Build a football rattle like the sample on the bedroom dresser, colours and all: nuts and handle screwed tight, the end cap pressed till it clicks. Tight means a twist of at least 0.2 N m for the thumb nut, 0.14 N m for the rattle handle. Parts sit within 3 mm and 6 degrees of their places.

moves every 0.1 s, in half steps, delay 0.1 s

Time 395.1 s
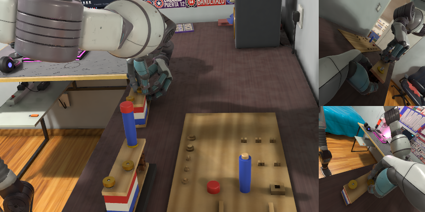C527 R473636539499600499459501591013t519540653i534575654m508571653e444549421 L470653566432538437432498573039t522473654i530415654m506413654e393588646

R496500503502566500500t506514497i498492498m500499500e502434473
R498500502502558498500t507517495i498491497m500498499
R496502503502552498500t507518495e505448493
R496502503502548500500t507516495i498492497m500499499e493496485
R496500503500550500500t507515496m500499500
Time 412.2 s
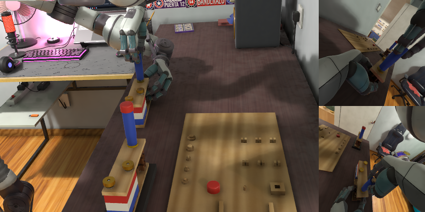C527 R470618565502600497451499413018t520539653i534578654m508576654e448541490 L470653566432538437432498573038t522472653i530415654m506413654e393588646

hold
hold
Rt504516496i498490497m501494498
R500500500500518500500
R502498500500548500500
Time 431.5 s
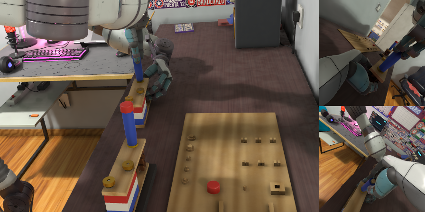C527 R470617564499600499505501600018t521537653i534577655m509574653e448542431 L470653566432538437432498573038t521472653i530415654m506413654e393588646

R498500500502566498500
R498500500500568498500
R498500500500572498500t504515496i498490497m500496499
R498500502500578498500
R498500500498582498500e502542536
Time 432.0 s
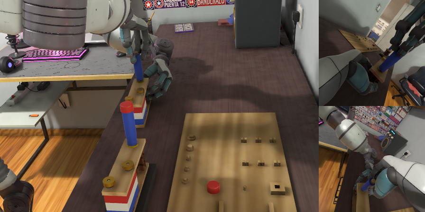C527 R470617564499600500560501580018t521537653i534577655m509574654e447546428 L470653566432538437432499573038t521472653i530415654m506413654e393588645

R498500502498584498500
R498500502498584498500e507532564
R500500502498584498500
R498500502496582499500
R498502502496582499500e503532591
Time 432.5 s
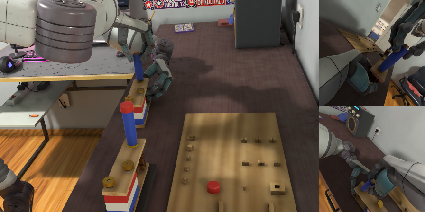C527 R470617564498600502598501521018t521537653i534577655m509574654e447556439 L470653566432538437432499573038t521472653i530415654m506413654e393588646

R498500502496564499500
R498500502496534499500
hold
hold
hold
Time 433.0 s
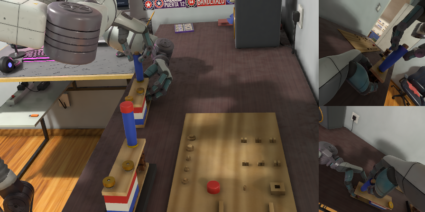C527 R470617564499600501599501485018t521537653i534577655m509574654e447561452 L470653566432538437432498573038t521472653i530415654m506413654e393588646

Rt502507498i499495499m500498499
R498500502500498500500t500499500i499500500m500501500
R498500500500490500500i500501500
R500500500500482500500m500501500
R500500500500472500500t500499500i500501500m500501500
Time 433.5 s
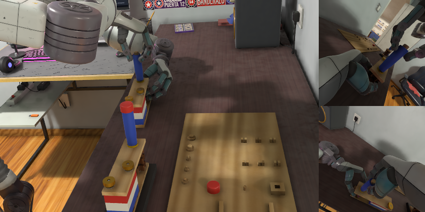C527 R470617564500600500599500489022t521535653i534578655m509575654e447561452 L470653566432538437432499573038t521472653i530415654m506413654e393588646

R500500500500462500500i500502500m500502500e502480463
R500500500500444500500t500495500i500506500m500506500
R502500498502428502500t500492500i500509500m500512500e498466429
R502500498502420502500m500513500
R503498495502418502500m500507500
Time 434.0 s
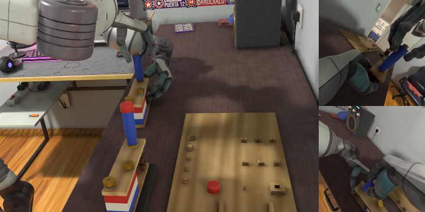C527 R470617564500600499594501534035t521529653i534586655m509584654e447556442 L470653566432538437432498573038t522472653i530415654m506413654e393588646

R500500498502416502500t501500500e494464438
R502500498504416501500
R502498500504420501500
R502500500503422504500e507442483
R504498499503428504500e512438498
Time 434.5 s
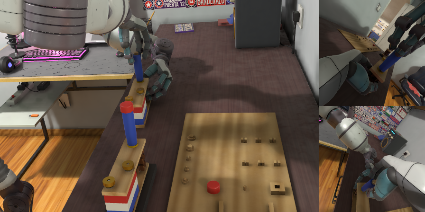C527 R470617564501600499555501584040t521528653i534588655m509589654e447546429 L470653566432538437432498573038t522472653i529415654m506413654e393588646

R506498499502434502500
R502500500502438502500
R502500500502438502500
R500498502503438504500e494568521
R500500502500432502500e492586534
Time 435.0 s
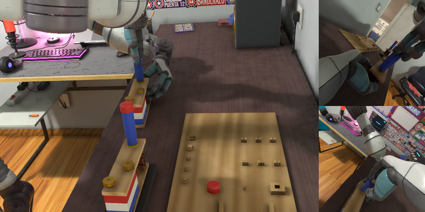C527 R470617564501600500494500600040t522528653i534588655m509589654e449539430 L470653566432538437432498573038t522472653i529415654m506413654e393588646

R500502502500424502500
R502500502500418502500
R500500502498416502500
R498502502498416500500e513504589
R498500502498416500500
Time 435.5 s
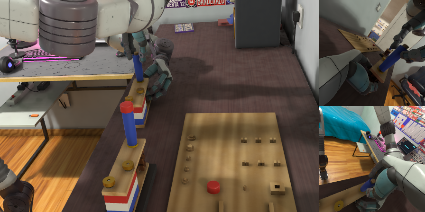C527 R470617564500600501439499579040t522528653i534588655m509589654e448554443 L470653566432538437432498573038t522472653i529415654m506413654e393588646

R498500502498416500500
R498500502496416501500e509478600
R498500500496416501500e509462600
R500498500496416499500
R500500500498416500500e499472589
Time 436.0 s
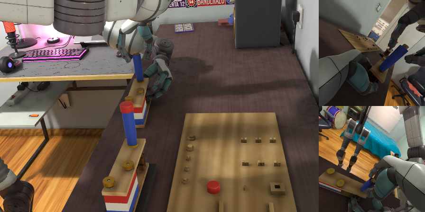C527 R470617564500600501401500512040t522528653i534588655m509589654e450550465 L470653566432538437432498573038t522472653i529415654m506413654e393588646

R498500500498416500500
R500498500496424499500
R498498500496440499500e495480552
R500498500498462498500
R500498500498482498500
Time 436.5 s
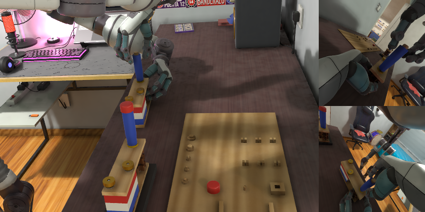C527 R470617564499600501412500453040t522528653i534588655m509589654e449545482 L470653566432538437432498573038t522472653i529415654m506413654e393588646

R500502500
hold
hold
hold
R500500498t500502500i500497499m500499500
R500500498500502500500t500505500i500493499m500496500
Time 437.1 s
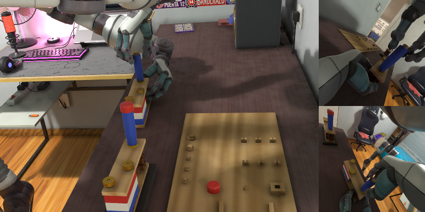C527 R470617564500600500414500449040t522528653i534588655m509589654e449544484 L470653566432538437432498573038t522472653i529415654m506413654e393588646

Rt500505500i500494500
Rt500505500i500496500m500496500
Rt500504500i500496500m500496500
R500498500500502500500t500504500i500495500m500496500
Rt500504500m500496500
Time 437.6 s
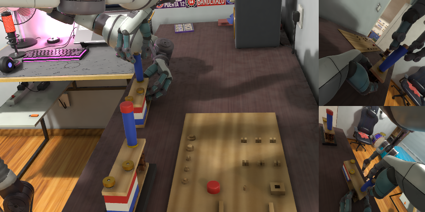C527 R470617564500600500414500449029t522534653i534582655m509584654e449544483 L470653566432538437432498573038t522472653i529415654m506413654e393588646

R500500498500504500500t500504500i500495500m500496500
R500500500500508500500t500499500i500500499m500496501
R500500500500520500500m500496501
R500502500500544500500i499501500m500495500e503510471
R502502498500566500500m500494499
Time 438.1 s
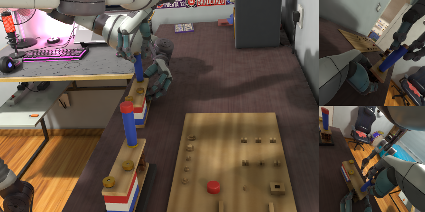C527 R470617564500600500410500456023t522535654i534579654m509578655e449545482 L470653566432538437432498573038t522472653i529415654m506413654e393588646

R504500497500580500500t500507499i499498500m500498499
R502500498502584502500t501513497i500495498m500496497e505520420
R500500498502584502500t501517496i499493498m500495497
R502498498502582500500t502515496i499493498m500494497
R500500498502582502500t503514496i499492498m500493497e496514403
